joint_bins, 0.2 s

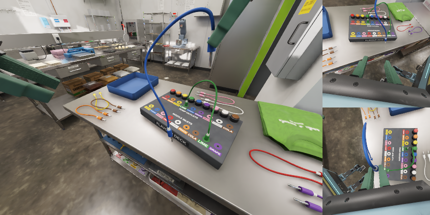R joints 158 33 -79 87 123 -97 5, 460 -106 1266, 18 36 -92, 88 -47 -1, 14. L joints 139 69 -61 122 123 -79 4, 391 208 1197, 33 -61 -72, -88 -48 0, 46. Torso joints 370. Base. Head 0 37. Camera 214 0 1286, 80 0 -60, 0 -100 0

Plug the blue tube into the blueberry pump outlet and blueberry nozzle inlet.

128 128 128 128 128 128 128 0 128 128 128 128 128 128 128 107 128 128 128 128 128 128
